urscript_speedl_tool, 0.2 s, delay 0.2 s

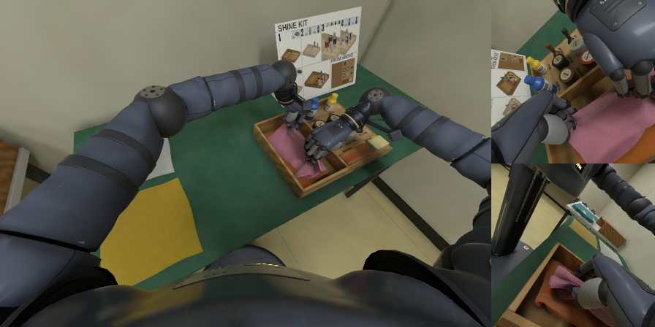R 222 470 313, -20 97 -10, -87 -23 -44, 0, tips 17 48 121, 23 58 126, 5 53 124, -12 49 122, -27 51 109. L 156 471 450, -19 98 -9, -87 -21 -44, 0, tips 15 -55 118, 23 -61 126, 2 -55 125, -13 -51 122, -28 -52 110. Base. Head -3 57. Camera 525, 0 84 54, 100 0 0

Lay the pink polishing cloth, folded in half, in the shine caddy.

speedl(in_tool([0.000, -0.025, 0.011, -0.10, 0.00, 0.00]), a=5) # right
rq_move(255) # right
set_thumb([0.000, 0.000, 0.000]) # right
set_index([0.000, 0.000, 0.000]) # right
set_middle([0.000, 0.000, 0.000]) # right
set_ring([0.000, 0.000, 0.000]) # right
set_little([0.000, 0.000, 0.000]) # right
speedl(in_tool([0.002, -0.025, 0.011, -0.10, 0.00, 0.00]), a=5) # left
rq_move(255) # left
set_thumb([0.000, 0.000, 0.000]) # left
set_index([0.000, 0.000, 0.000]) # left
set_middle([0.000, 0.000, 0.000]) # left
set_ring([0.000, 0.000, 0.000]) # left
set_little([0.000, 0.000, 0.000]) # left
set_base([0.000, 0.000, 0.00])
set_head([0.00, 0.00])
